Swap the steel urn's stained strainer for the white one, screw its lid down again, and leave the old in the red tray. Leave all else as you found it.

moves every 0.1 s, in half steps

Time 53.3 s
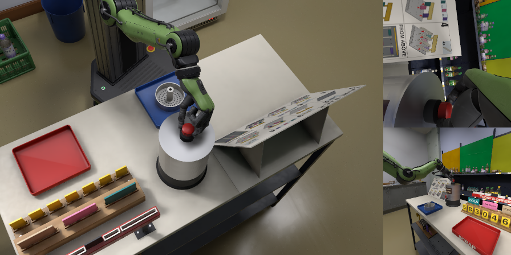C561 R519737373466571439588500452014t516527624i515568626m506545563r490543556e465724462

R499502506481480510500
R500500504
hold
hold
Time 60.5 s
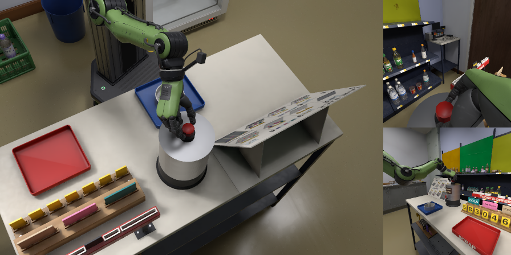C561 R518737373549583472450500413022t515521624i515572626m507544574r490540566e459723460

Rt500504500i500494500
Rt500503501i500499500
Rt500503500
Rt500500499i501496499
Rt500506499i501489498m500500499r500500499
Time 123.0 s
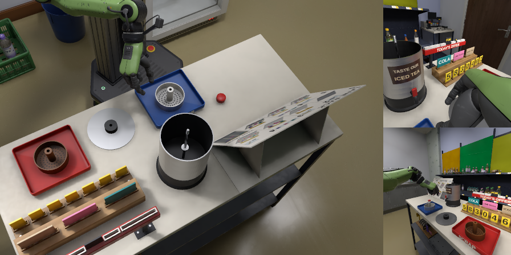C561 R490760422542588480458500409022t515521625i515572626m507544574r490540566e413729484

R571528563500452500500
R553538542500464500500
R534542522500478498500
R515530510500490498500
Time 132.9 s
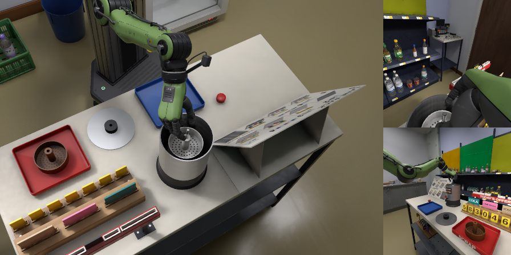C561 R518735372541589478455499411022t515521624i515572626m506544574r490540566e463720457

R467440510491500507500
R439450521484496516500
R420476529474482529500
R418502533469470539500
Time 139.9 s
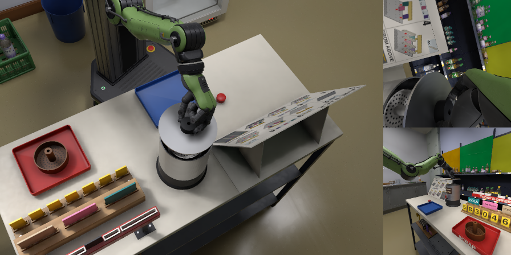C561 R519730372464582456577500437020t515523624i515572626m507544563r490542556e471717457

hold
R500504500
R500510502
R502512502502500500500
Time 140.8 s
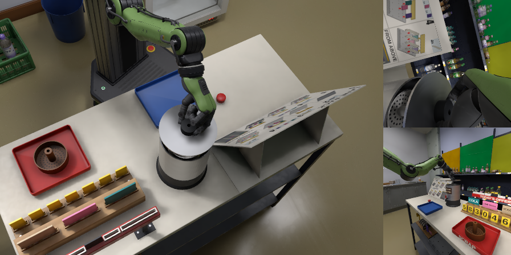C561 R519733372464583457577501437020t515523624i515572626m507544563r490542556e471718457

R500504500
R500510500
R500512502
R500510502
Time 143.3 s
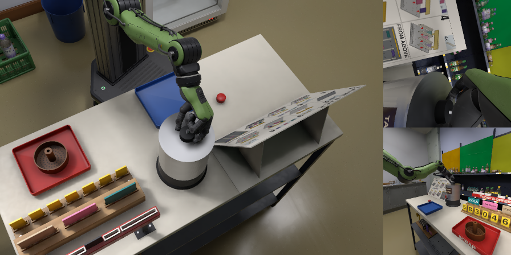C561 R519743372465581454580501440030t515516625i515578626m507543565r490542557e469722460

Ri500507500m500500506r500499505
Rt500498500m500500506r500499506
Ri501502499m500500505r500499505
R503488506m500500504
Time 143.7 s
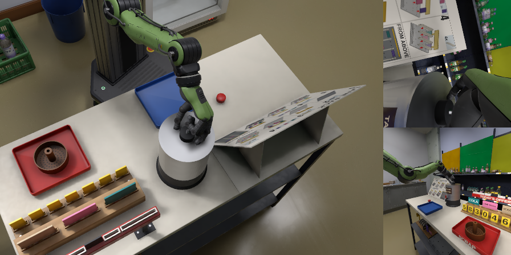C561 R519743372465581454580501440036t515513624i515583625m507543572r490540565e469722460

R512466516500498500500r500500502
R521454529500494500500i500498500
R527454541500492500500
R535478561500486500500i499497501
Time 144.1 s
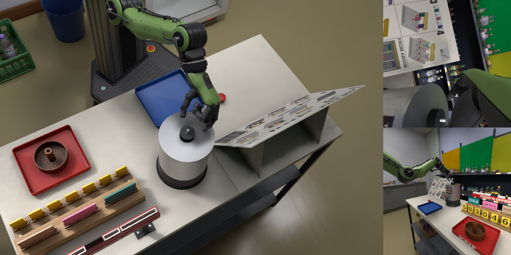C561 R524735379467581452583500444035t515513624i515582625m507543574r490540566e471722461

R543510580500480500500
R546540592500476500500i500499500
R543554594500474500500
R544562592502474500500
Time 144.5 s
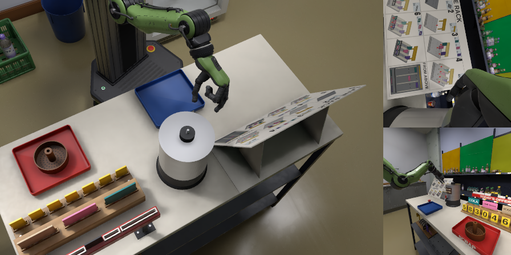C561 R533743398476581447591501459035t515513625i515580625m507543574r490540566e471731472

R544566590502474498500
R544568590500474498500
R544568590500472500500
R544568590502474500500
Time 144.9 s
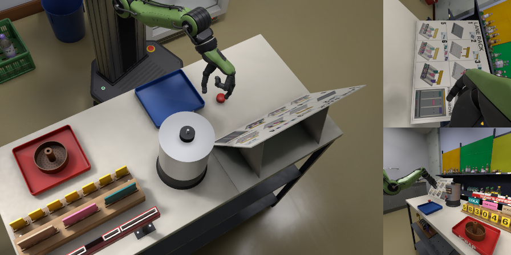C561 R543758416487582444598500478035t515513625i515581625m507543574r490540566e471740487

R544570588502474500500
R541576583500476500500
R538582575500480498500
R527580558500486498500
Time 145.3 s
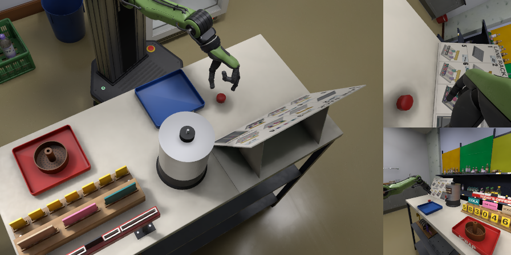C561 R551774433497582443600500494035t515513625i515581625m507543574r490540566e473745503

R516572536500492500500
R508550517500496500500
R503524506
hold
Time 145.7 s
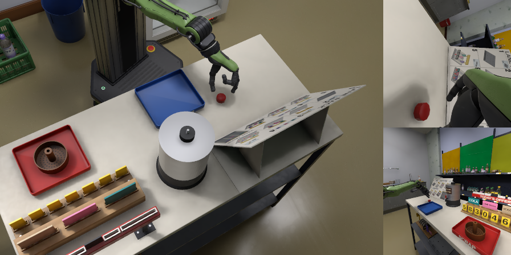C561 R552783436498582443600500497035t515513625i515581625m507543574r490540566e472746508

hold
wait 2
R500522500t500504500i500496500
R500546500
R500556500t500502500i500498500
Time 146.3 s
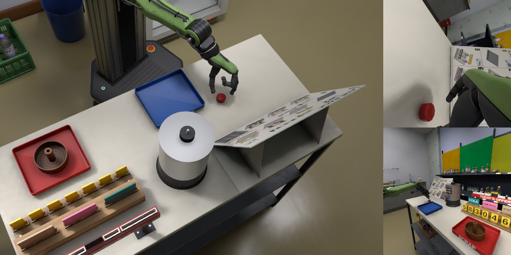C561 R552787436498582443600500497030t515515625i515578625m507543574r490540566e472746508

R500550500t500508499i500492499m500500499r500500499
R500538500t500502500i500498500m500500501r499500500
R500524500t501508499i501492499m500500499r500500499
R500512500t500498500i500503500m500500501r500500501
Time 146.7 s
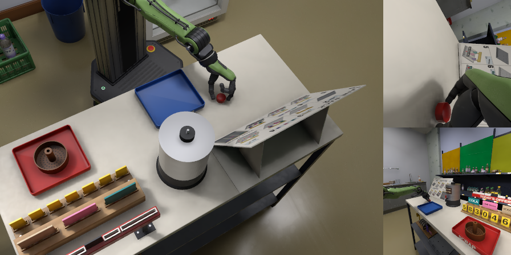C561 R552796436498582443600500497023t515520624i515572625m507543574r490540565e473746507

Rt500497500
Ri499505501
hold
Rt500504500i500497500
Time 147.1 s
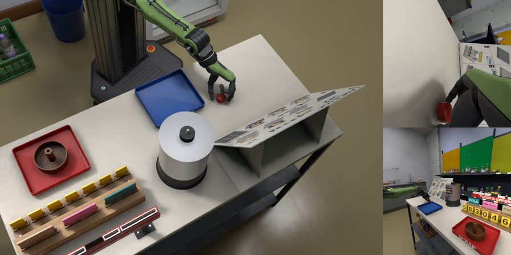C561 R552796436498582443600500497027t515518624i515576625m507543574r490540566e473746507

Rt500511500i500489500
Rt500505500i501495500m500500499r500500499
Rt500501500i500498500m499500500r500500499
Rt500503499i500495499
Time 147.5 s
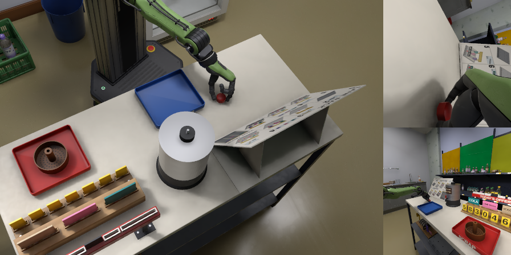C561 R552796436498582443600500497019t515523624i515570625m506543574r490540565e473746507

Rt501512497i501487497m500500497r500500498
Rt502519495i503481494r500500497
Ri503481494m500500497r500500497
R500496500t501518495m500500497r500500497
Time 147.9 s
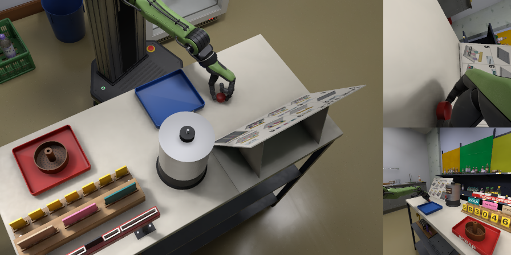C561 R552796436498582443600500497015t515525624i516567625m506543571r490540562e473746507

R500476500t501516496i502485496m500500497r500500497
R498454496t500509498i500491498m500500497
R496434479500504500500t500507499i500493499m500500497r500501497
R493424461500508500500m500500497
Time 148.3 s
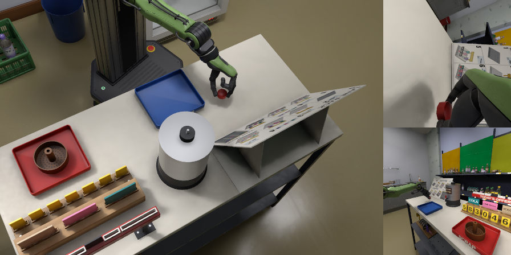C561 R552786433497582442600500495016t515525624i515568625m506544566r490541559e472746506

R490416446500512500500m500500497r500501497
R487412440502514500500r500501498
R485408436500516500500m500501498
R485408436500516500500
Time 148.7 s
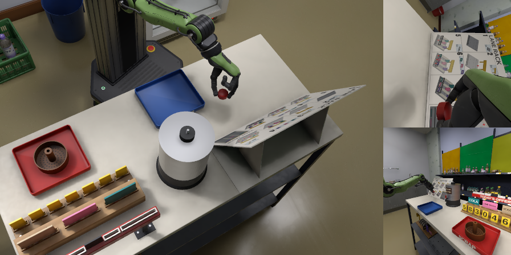C561 R549767421492582444599499485016t515525624i515568625m506544563r490542556e474743496

R485410436500516500500
R486412434500516500500
R482412431500518502500
R478412429500520502500
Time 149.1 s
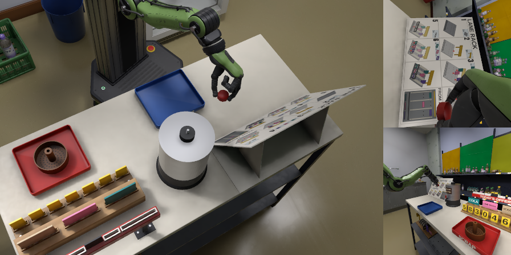C561 R545748407484582445596500472016t515525624i515568625m506545563r490542556e477736482

R474416429500520500500
R470420428500522500500
R462426427500522500500
R452434426498524500500
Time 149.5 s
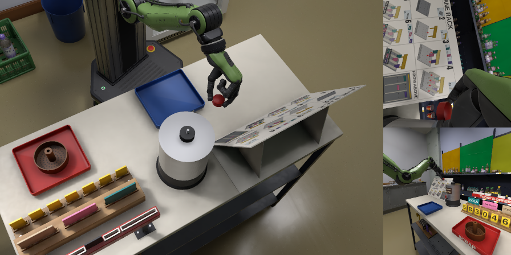C561 R538732392475582449590500457016t515525624i515568625m506545563r490542556e480726469

R440448425498526500500t501509498i502491498r500501499
R430462423500528500500t501510498i502490498
R428484427500526502500t501511497i502489497
R433504436500522502500
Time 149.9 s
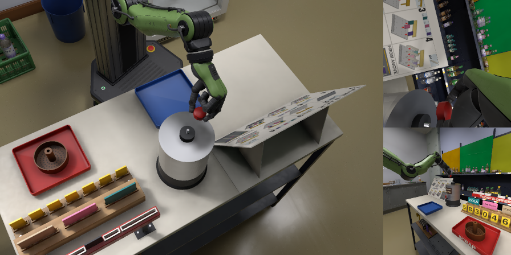C561 R524726376466582454581500441016t515525624i516567625m506545563r490543555e475718458

R455526458498514500500t501513497i501487497
R476538481498506500500t501510498i501491498m500501499
R491530495t501509498i501492498
hold
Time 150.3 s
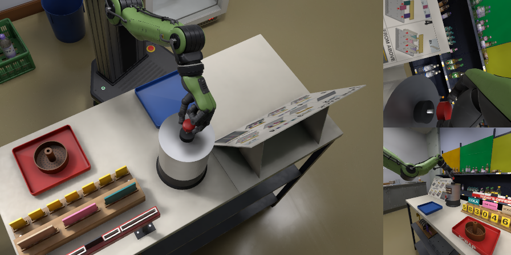C561 R519732372464582455578500437016t515525624i515568625m506545562r490543555e471718457

Ri501491498
R500500502
hold
R498508500500502498500
R498516498500504496500
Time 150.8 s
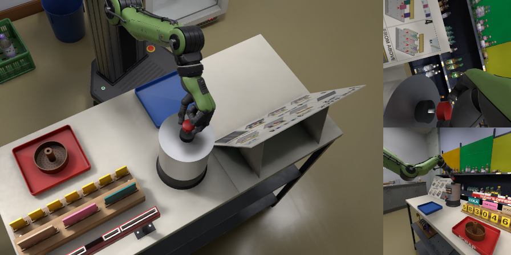C561 R518733372464582456577499436016t515525624i515568625m506546562r490543555e471718457

R500520498
R500516498500502498500
R500516500
R500514500500500500500
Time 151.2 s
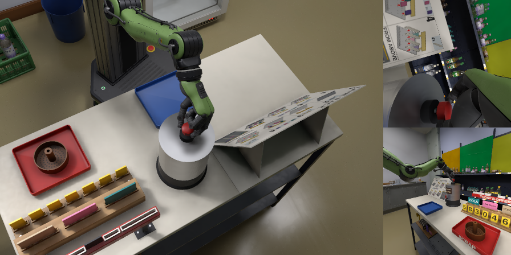C561 R518736371465583457576498435016t515526624i515568625m506546562r490543555e470719458

hold
hold
R500502500506506497500t500508499
R500500500511512495500i501492498
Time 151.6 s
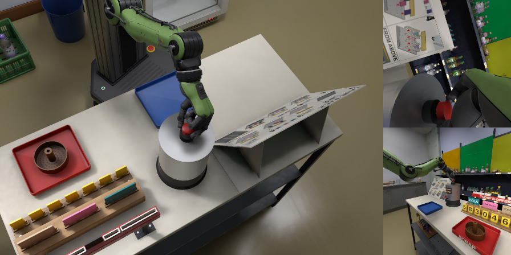C561 R518737372465585460575499433016t515526624i515567625m506545562r490543555e470719458

R498500498515520490500t501509499i501490498
R498500496518530482500t501507499i501492499
R495498495524550469500t502508498i501491498
R493498493527568459500t502510498i501490498
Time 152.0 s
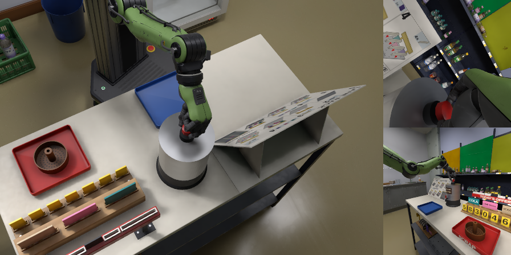C561 R518737372472594482552499415016t514526624i515568625m506545562r490543555e474714455

R493498495524578452500t503511498i502488497
R492498497516580450500t502513497i502486496
R490500501508582447500t503511497i502489497
R492500503500580446500t503513497i502488497
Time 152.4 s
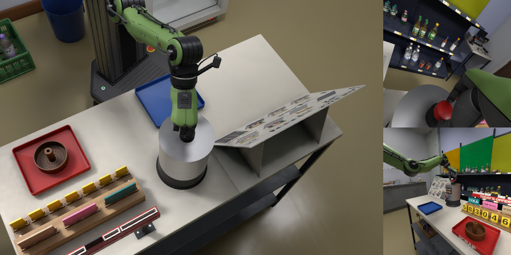C561 R517737372505600499496500400015t514526624i515567625m506545562r490543555e473711453

R493502505491574441500t503515496i502486496
R493502507483568438500t504517496i502484496
R493504507479552441500
R495504505478534451500t505516496
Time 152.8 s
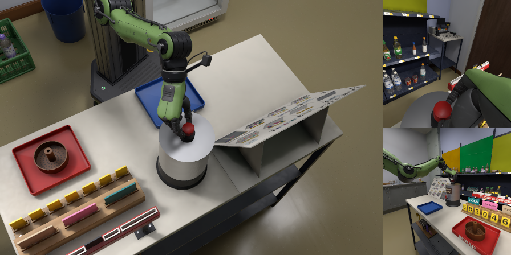C561 R517737373542588478453500412014t513526624i515566625m506545562r490543555e463720457

R500502504485516470500
hold
hold
hold
R508498497502496504500t504512497i502489497
